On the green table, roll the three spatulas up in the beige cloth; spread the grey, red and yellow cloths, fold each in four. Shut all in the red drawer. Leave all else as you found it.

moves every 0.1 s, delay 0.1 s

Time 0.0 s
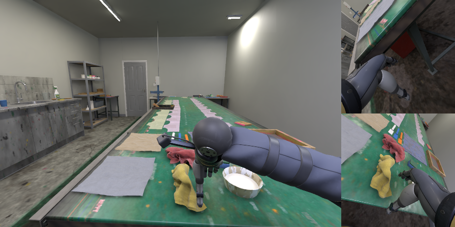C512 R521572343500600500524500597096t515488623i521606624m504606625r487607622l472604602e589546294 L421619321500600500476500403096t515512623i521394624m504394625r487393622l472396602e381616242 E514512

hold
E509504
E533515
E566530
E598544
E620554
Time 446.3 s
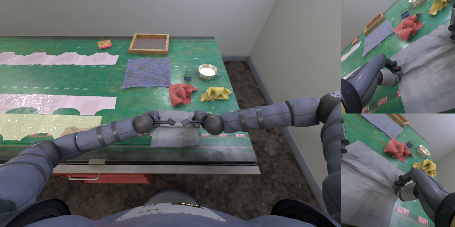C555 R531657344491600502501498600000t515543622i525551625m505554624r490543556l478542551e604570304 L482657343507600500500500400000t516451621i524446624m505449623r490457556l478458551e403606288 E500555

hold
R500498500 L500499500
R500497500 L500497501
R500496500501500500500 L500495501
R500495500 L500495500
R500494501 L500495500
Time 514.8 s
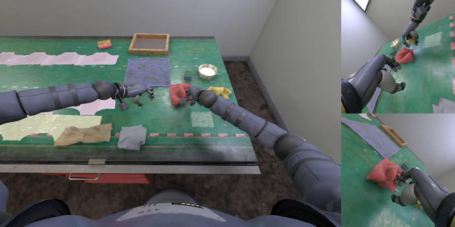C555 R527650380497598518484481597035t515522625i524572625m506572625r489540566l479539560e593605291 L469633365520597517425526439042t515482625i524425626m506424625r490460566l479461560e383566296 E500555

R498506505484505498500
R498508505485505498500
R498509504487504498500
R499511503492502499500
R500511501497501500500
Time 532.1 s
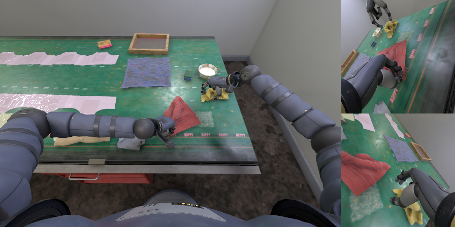C555 R549635375489599500430493571048t515515625i524578625m506578625r490540566l479539560e610589289 L496653330502600503438503422000t517459623i525445626m507447625r490457556l478458551e401587303 E500555

R497501495501493499500 L500500500500501500500
R494502492501488499500 L500500500501502500500
R493503490500485499500 L499500500501503500500
R492503489500484499500 L499500500500503500500
R492504488501483499500 L499500500500503500500
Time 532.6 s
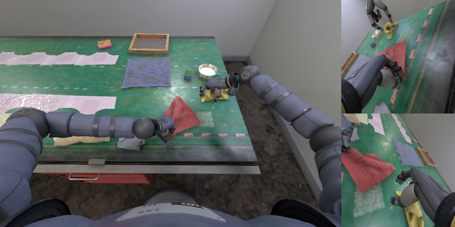C555 R547636371491600499419494559048t515515625i524578625m506578625r490540566l479539560e609590290 L496653330502600503436504423000t517459623i525445626m507447625r490457556l478458551e401586303 E500555

R492505488501483499500e496499504 L500501500500503499500
R491506488500484499500 L500500500500504499500
R491506488500484499500 L500500500500504500500
R490507488501483500500 L500500501500504500500
R490507487501483500500 L500500501500504500500
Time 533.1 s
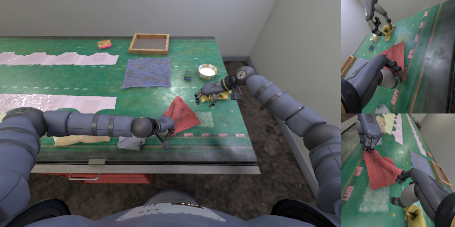C555 R542640365494600498405495530048t515515625i524578625m506578625r490540566l479539560e606591292 L496653330503600503431504428000t517459623i525445626m507447625r490457556l478458551e400585303 E500555

R490507487501484499500 L500500500500504500500
R489508487501484499500 L501500500500504500500
R489510487501484499500 L500500500500504500500
R489511486500484499500 L500500500500505500500
R488511486501483499500 L501501501500505500500
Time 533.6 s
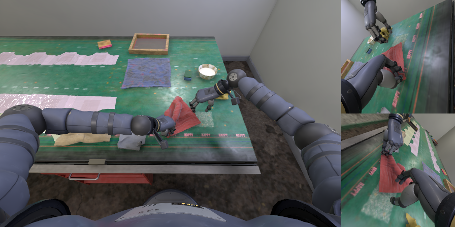C555 R537644358496600499400496498048t515515625i524578625m506578625r490540566l479539560e602593294 L497653330503600503425504434000t517459623i525445626m507447625r490457556l478458551e400583304 E500555

R488512486501483499500 L501501501500506500500
R488513486501484499500 L501500501500506500500
R489511488501486499500 L501500500500505500500
R491509491501490499500 L502500500500504500500
R495505495500494499500 L501500500
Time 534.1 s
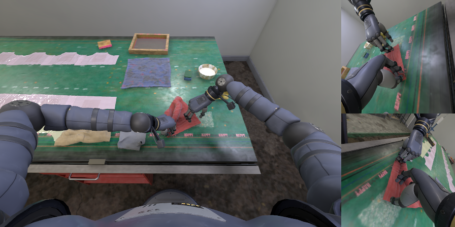C555 R530651350498600499405498468048t515515625i524578625m506578625r490540566l479539560e596596297 L497654331503600503419504442000t517459623i525445626m507447625r490457556l478458551e400580305 E500555

R499502498500498500500
hold
hold
R500502500 L501501500500501500500
R500505500 L501503500500502500500
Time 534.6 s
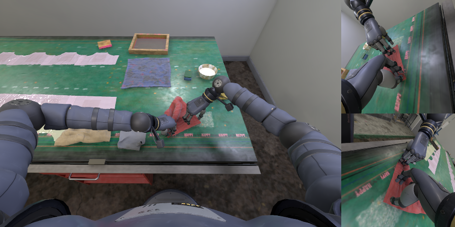C555 R529652349498600500407498463048t515515625i524578625m506578625r490540566l479539560e595596297 L497654331503600503418504443000t517459623i525445626m507447625r490457556l478458551e400580306 E500555

R500508500 L502504501499503500500
R500510500499500500500 L502505501499503500500
R500510500499500501500 L502505501500503500500
R500510500 L502505501500504500500
R500508500 L502504500500503500500
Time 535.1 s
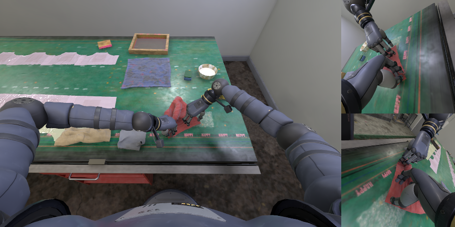C555 R529657349498600499407497463048t515515625i524578625m506578625r490540566l479539560e593598297 L498656331503600502415504447000t517459623i525445626m507447625r490457556l478458551e402579307 E500555

R500506500 L501503500500502500500
hold
hold
hold
R500501500
R500503500
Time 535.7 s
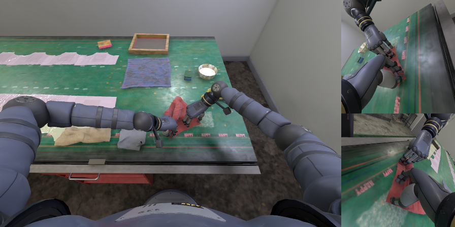C555 R529659349497600499407497463048t515515625i524578625m506578625r490540566l479539560e592599297 L499657331503600502413504450000t517459623i525445626m507447625r490457556l478458551e403579308 E500555

R500504499
R500505499
hold
hold
Rt500501499
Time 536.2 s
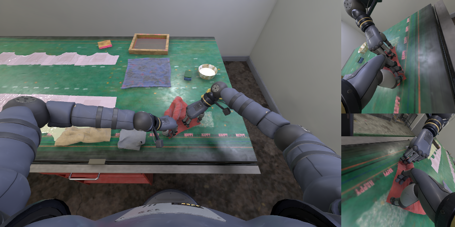C555 R529660349498600500407498463049t515514625i524578625m506578625r490540566l479539560e592599297 L499657331503600502413504450000t517459623i525445626m507447625r490457556l478458551e403579308 E500555

hold
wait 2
Rt500505501i500496500m500496500
R500504499t500512501i500488500m500488500
R499505499i500488500m500488500
R498505499t500500499i500488500m500488500
